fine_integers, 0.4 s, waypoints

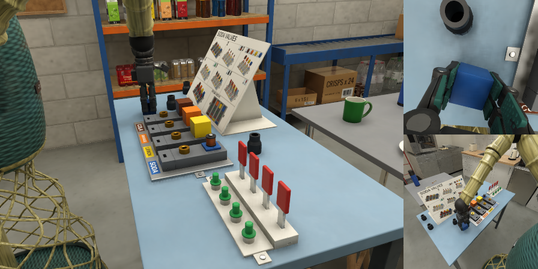R 531 85 38, 0 0 -100, -15 -99 0, 47. Base. Camera 445 -998 405, 23 88 -42, 96 -27 -4
53138,8517,3800,31304,-2436,34,4698,0,0,0

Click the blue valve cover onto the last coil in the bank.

54029,2236,8730,31269,-1896,46,3718,-1,0,0
